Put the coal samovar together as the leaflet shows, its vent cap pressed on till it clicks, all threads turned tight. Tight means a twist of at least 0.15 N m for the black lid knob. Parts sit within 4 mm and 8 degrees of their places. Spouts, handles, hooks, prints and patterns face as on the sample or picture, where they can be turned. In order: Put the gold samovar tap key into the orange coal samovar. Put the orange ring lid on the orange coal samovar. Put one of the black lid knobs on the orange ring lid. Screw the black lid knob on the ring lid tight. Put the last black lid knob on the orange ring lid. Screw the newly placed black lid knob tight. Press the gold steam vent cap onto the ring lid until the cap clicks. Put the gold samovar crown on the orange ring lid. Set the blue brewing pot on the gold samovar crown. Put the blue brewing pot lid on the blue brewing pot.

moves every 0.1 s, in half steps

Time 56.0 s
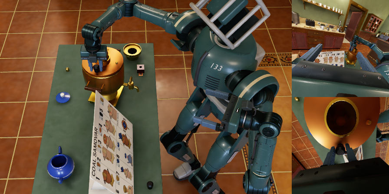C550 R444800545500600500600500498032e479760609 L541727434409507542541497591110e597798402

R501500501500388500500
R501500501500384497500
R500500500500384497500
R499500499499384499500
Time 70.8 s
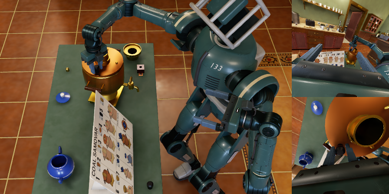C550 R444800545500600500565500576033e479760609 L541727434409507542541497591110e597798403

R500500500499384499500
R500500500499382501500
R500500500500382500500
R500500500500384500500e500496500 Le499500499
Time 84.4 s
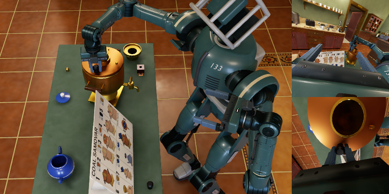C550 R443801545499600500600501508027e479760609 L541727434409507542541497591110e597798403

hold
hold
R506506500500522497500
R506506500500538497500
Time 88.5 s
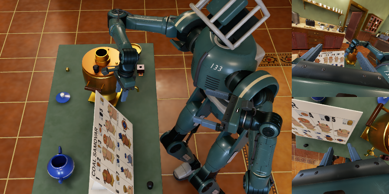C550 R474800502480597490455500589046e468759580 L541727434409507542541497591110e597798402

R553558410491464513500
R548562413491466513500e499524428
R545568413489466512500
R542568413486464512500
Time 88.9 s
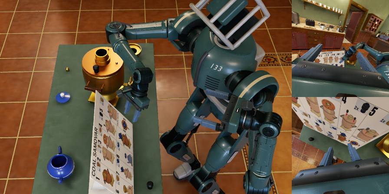C550 R484813484475594479434499575046e467765564 L541727434409507542541497591110e597798402

R543568412486464512500
R543566412488464510500
R545566411486464509500
R543564409485464508500
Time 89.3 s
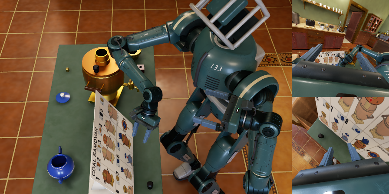C550 R492825468475590466419500559046e470774550 L541727434409507542541497591110e597798402

R543562409485464508500e525538447
R542562408485466508500e529536445
R539564411485470505500e533538446
R534566419487476505500
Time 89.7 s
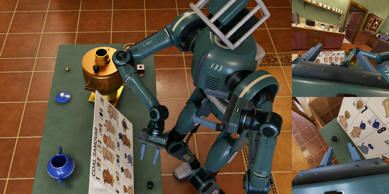C550 R502840446482584449406500534046e476782539 L541727434409507542541497591110e597798402

R520558437492484503500
R510548457
R499532477
R498522490
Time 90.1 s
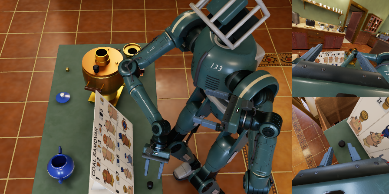C550 R505850436484582445404500528046e482788532 L541727434409507542541497591110e597798402

hold
R499502499
hold
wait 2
R496508496
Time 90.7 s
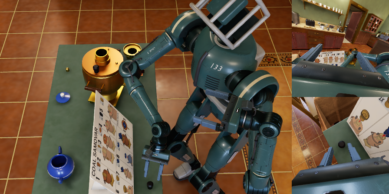C550 R505851436484582445404500528046e482789532 L541727434409507542541497591110e597798402

R491518492
R491534486
R494542483
R495540485
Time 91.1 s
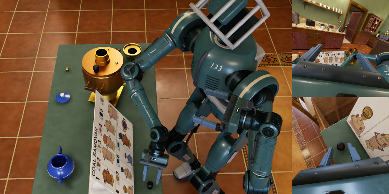C550 R503857433484582445404500528046e485792530 L541727434409507542541497591110e597798402

R495530487
R497518492
R498512496
hold
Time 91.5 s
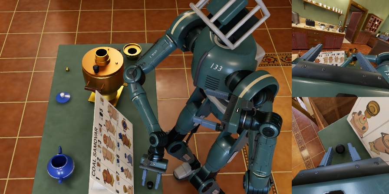C550 R503862431484582445404500528046e487794528 L541727434409507542541497591110e597798402

hold
hold
R500500500499500499460
R499500499499500499460
R500500500500500500460
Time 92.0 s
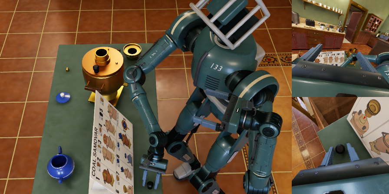C550 R503862431484582445404500528041e487794529 L541727434409507542541497591110e597798402

R500500500500500500464
hold
hold
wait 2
R500486500
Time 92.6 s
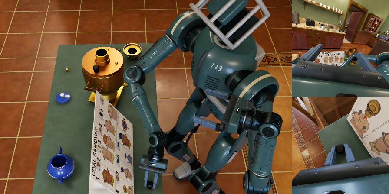C550 R503862431484582445404501528026e487794529 L541727434409507542541497591110e597798402

R497468503
R488446519e470466518
R477436539500498500500e455456537
R467428559500496500500
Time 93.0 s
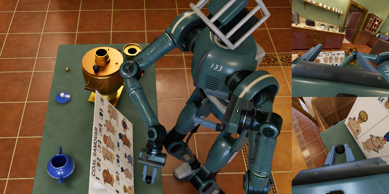C550 R501854434484582445404500528026e481788533 L541727433409507542541497591110e597798402

R462430571500494500500
R459430577501492501500
R458432578503492500500
R458432578501492499500e465444585
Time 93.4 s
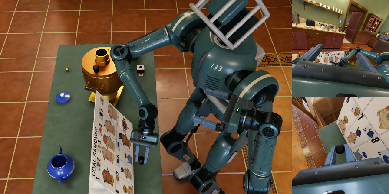C550 R493838451487582444403500523026e471779549 L541727434409507542541497591110e597798402

R459434579501494499500e471446593
R462432579500494500500e480444593
R465432582500492500500
R466430581500492500500
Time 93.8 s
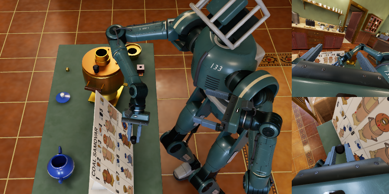C550 R485824467490582443402500518026e467767569 L541727434409507542541497591110e597798402

R468430582501492499500
R472428580501492499500
R473426579500492500500
R475422577500492500500
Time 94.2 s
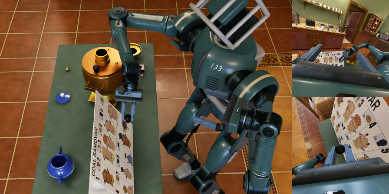C550 R479808484493582443401500512026e470759589 L541727434409507542541497591110e597798402

R475420575501494499500
R474418569501494499500
R474416566500492500500
R474416563500492500500e533474555
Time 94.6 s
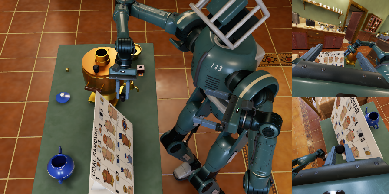C550 R475794497496582442400500508026e476754605 L541727434409507542541497591110e597798402

R475418559e530478547
R480434545500498500500
R487454532
R489470520
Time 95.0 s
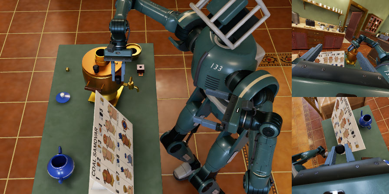C550 R471778509497581442400500505026e481751613 L541727434409507542541497591110e597798402

R492482512
R496492504
hold
hold
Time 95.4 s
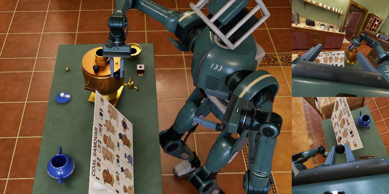C550 R470775511497582442400500505026e482751614 L541727434409507542541497591110e597798402

B501499497
B503496487
B505492472
B507487457
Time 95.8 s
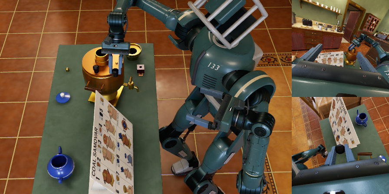C550 R467775518494582443401500510026e484751618 L534727437412507546546497589110e590798403

B509483444
B511479434
B513477428
B513476425
